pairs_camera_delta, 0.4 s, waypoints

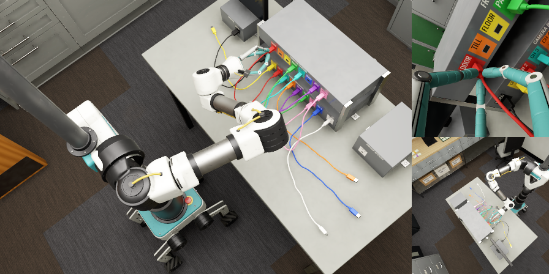R 228 -318 1450, 79 -43 43, -14 56 82, 8, tips 0 -10 198, 9 5 198, -9 6 198. Base. Camera 1428, -15 -36 -92

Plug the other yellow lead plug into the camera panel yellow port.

position x=-8 y=+1 z=-10 rotation rx=+0.3 ry=+0.2 rz=-0.1 grip=+13 thumb thumb_x=+0 thumb_y=-7 thumb_z=+2 index index_x=+6 index_y=+3 index_z=+2 middle middle_x=-6 middle_y=+2 middle_z=+1 | base forward=+0 left=+0 turn_left=+0.0
